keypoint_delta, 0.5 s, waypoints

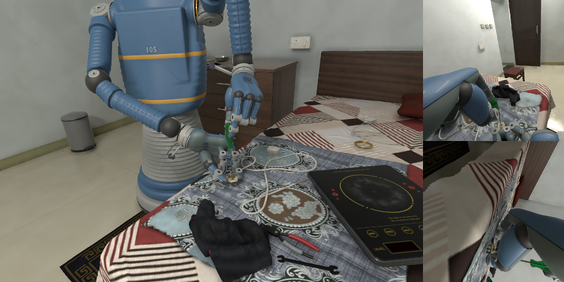R 42 494 762, 40 40 -82, 87 11 48, 20, tips 26 42 198, 28 105 200, 11 72 101, -19 69 90. L 48 320 779, -29 91 -31, -25 24 94, 4, tips 27 -54 198, 29 -96 201, 11 -71 102, -19 -68 91. Camera 518, -3 41 91, 100 6 0

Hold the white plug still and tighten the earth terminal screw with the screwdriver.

R500501499513501508486497493t501511498i501490498m500500500r500499500 L498491508501496486503499496t501488497i502513496m500500500r500500500
